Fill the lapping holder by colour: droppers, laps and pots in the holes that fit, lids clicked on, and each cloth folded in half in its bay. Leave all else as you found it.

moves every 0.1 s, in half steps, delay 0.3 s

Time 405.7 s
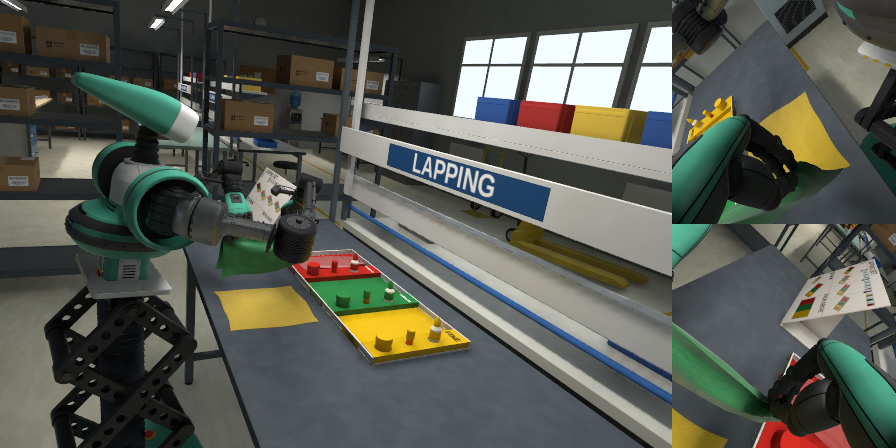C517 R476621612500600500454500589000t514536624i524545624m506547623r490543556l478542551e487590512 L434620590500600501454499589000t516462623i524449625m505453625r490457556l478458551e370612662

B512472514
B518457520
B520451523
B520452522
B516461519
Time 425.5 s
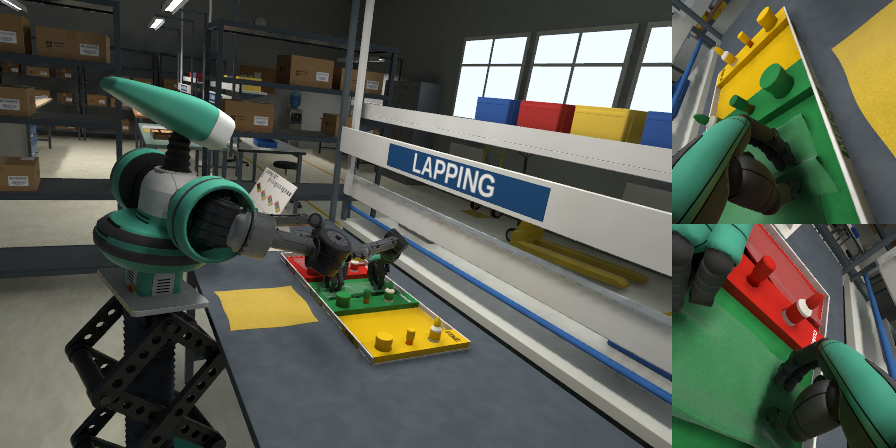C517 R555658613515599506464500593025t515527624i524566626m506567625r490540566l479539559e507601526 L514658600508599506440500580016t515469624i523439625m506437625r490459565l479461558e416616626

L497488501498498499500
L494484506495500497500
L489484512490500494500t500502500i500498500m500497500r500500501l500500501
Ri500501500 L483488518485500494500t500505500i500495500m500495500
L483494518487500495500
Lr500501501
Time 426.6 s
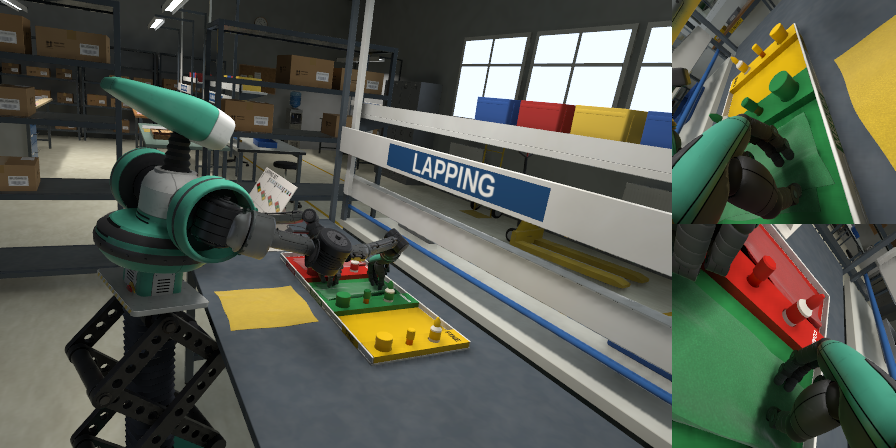C517 R555658613515599506464500593025t515527624i523566625m506567625r490540566l479539559e507601526 L511654603513599497440510579027t515474624i524432625m506433625r490460566l478461559e410618630

R500500500
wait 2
Ri500501500
hold
L497500505498500499500
L491500511494502499500
L487502515490502497500
L487506515491500495500
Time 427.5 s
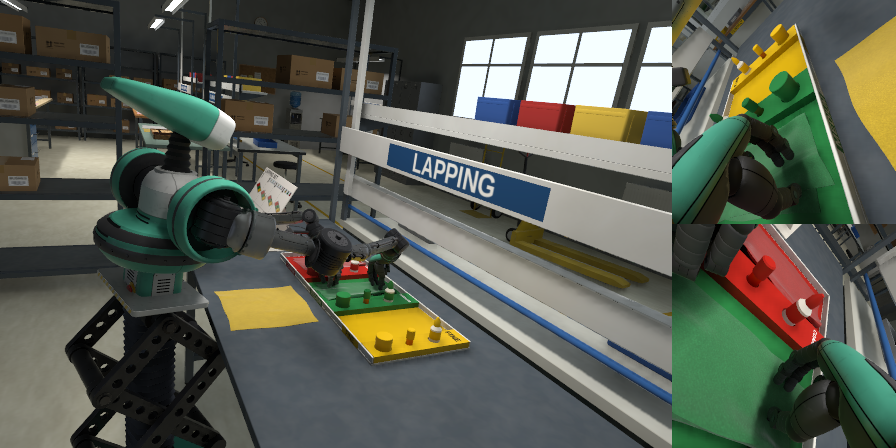C517 R555658613515599506464500593025t515527624i524567625m506567625r490540566l479539559e507601526 L511654603513599496440511579027t515474624i524432625m506432625r490460566l478461559e410619630

L491512511493500496500
L496512507
L498510503
Rt501500500
hold
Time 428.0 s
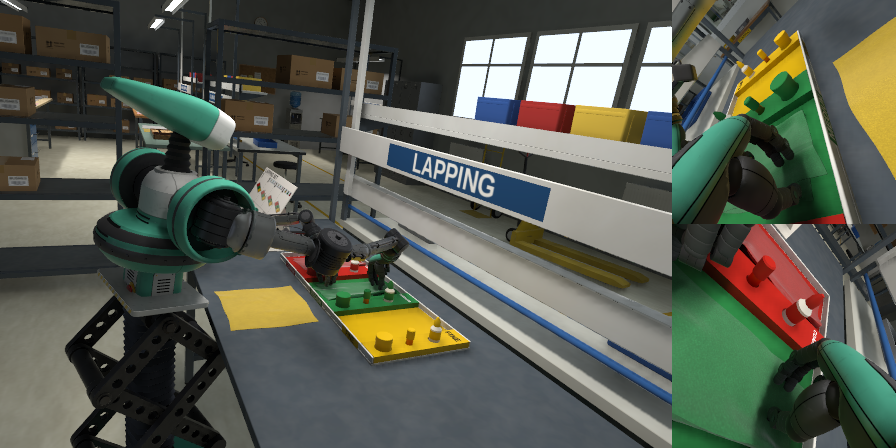C517 R555658613515599506464500593025t514527624i524567625m506567625r490540566l479539559e507601526 L509656606516598490441518579027t515474624i524432625m506432625r490460566l478461559e406621630

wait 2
L501502498
L501504498
Ri500500501 L501506498
L500508500
hold
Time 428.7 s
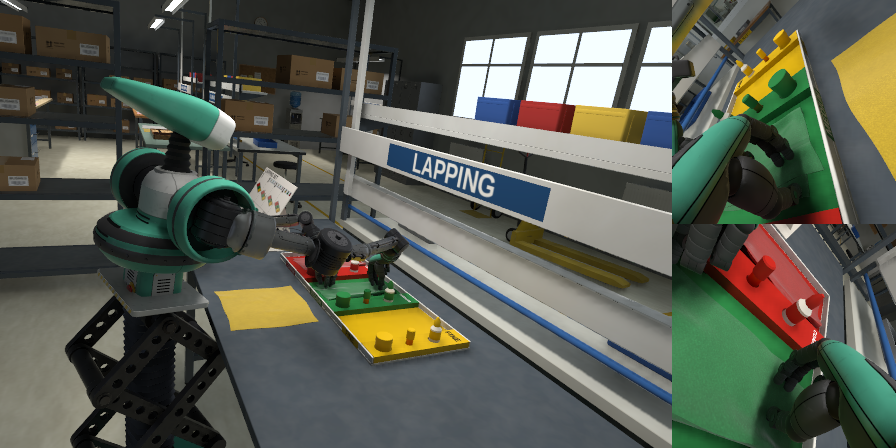C517 R555658613515599506464500593025t515527624i524567625m506567625r490540566l479539559e507601526 L509657606516598490441518579027t515474624i524432625m506432625r490460566l478461559e406621630

Ri500501500 L500508500500500500500
Ri500501499
hold
L500506500
Lt500502501
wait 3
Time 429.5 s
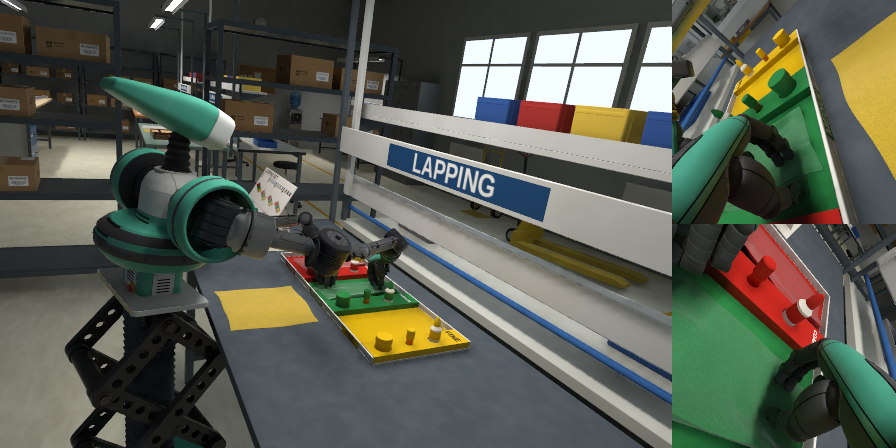C517 R555658613515599506464500593025t515527624i524567625m506567625r490540566l479539559e507601526 L509657606516598490441517579026t515473624i524432625m506432625r490460566l478461559e406621630

R504502500500502500500 Lt500502500
R506502501500504500500
R509500500500506500500 Lt500503500
R509500500500506500500
R512502500500508500500
R511500501500508500500i500500501
R509500500500508500500
R509500500500506500500 Lt501503501
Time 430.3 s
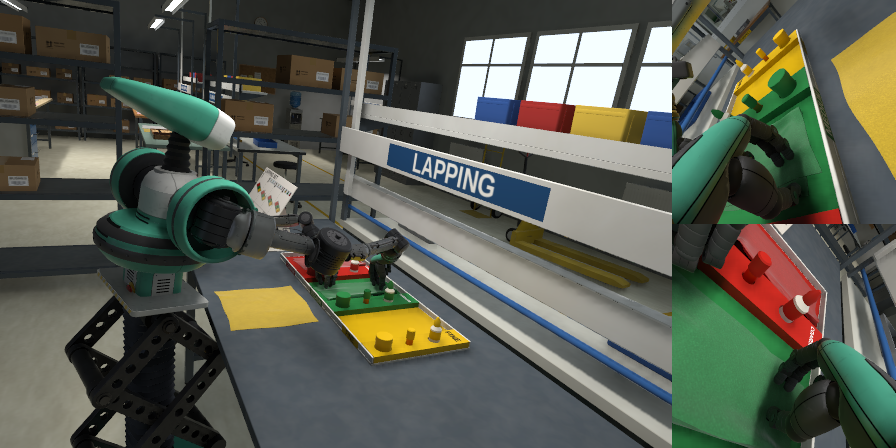C517 R557658613515599505468500595025t515527624i524567625m506567625r490540566l479539559e507601526 L509657606516598490441517579027t515474624i524432625m506432625r490460566l478461559e406621630

R507502499500504500500i500499500
R504502500500504500500 L500508500
hold
L500506500
hold
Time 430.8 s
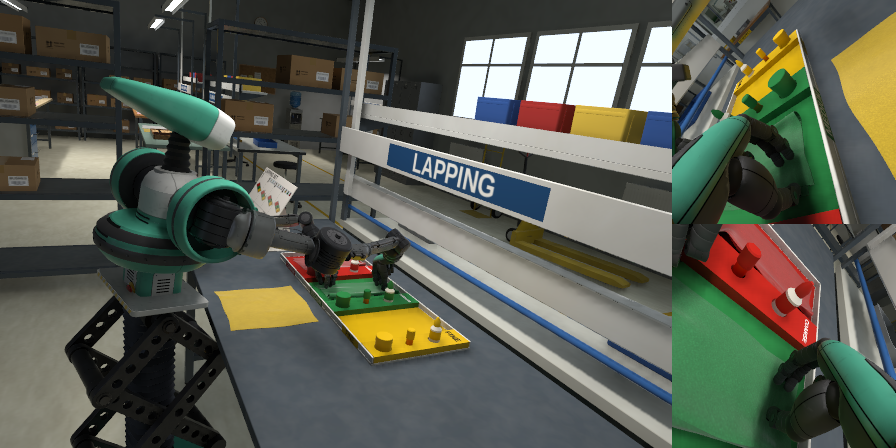C517 R559658613515599505473500596025t515527624i524567626m506567625r490540566l479539559e507600526 L509657606516598490441517579027t515474624i524432625m506432625r490460566l478461559e406621630

Ri500500499 L500508500t501504501
hold
R502500501 L500504500
R502494501498498499500 L500500500
R502486501 L500494500
R500480500 L500486500
R498472499 L499474497500500500500t500501500
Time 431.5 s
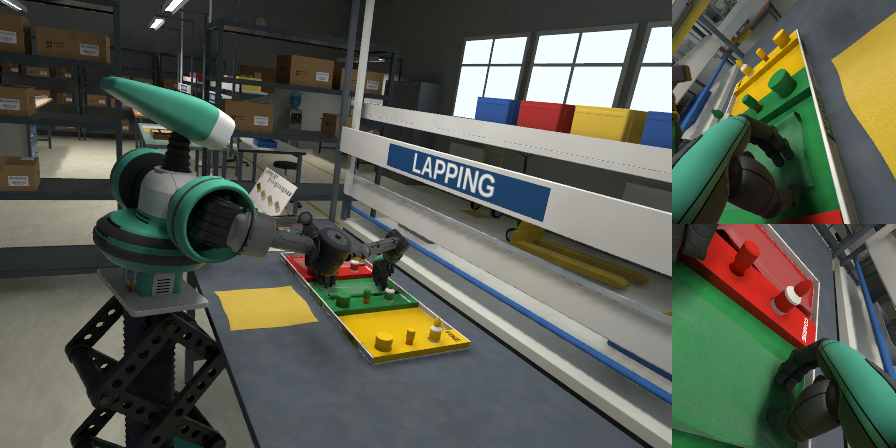C517 R559658613515599504474500597025t515527624i524567625m506567625r490540566l479539559e507600526 L509657605516598490441517579028t515475625i524432625m506432625r490460566l478461559e407621630

R496464500 L501462494502500501500t499498499
R494454499 L504454489t499497499
R492450498502498501500 L507448483504502500500
R490446497 L508446477506504501500t500499500
R489446499504498500500 L511446472508504502500
